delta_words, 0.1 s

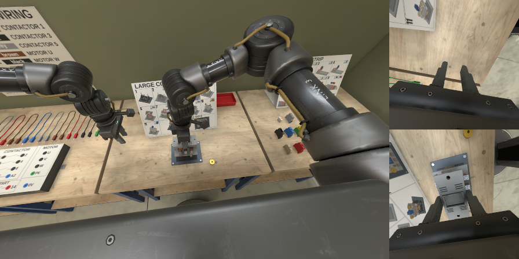R -46 512 297, 0 100 -1, 12 -1 -99, 51. L -319 494 302, 0 100 0, 12 0 -99, 30. Base. Head -7 55. Camera 647, 0 82 57, 100 0 0

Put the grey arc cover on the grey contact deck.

R down 2 tipaway 0 close 5 L right 0 tipaway 0 B500500500 E500500
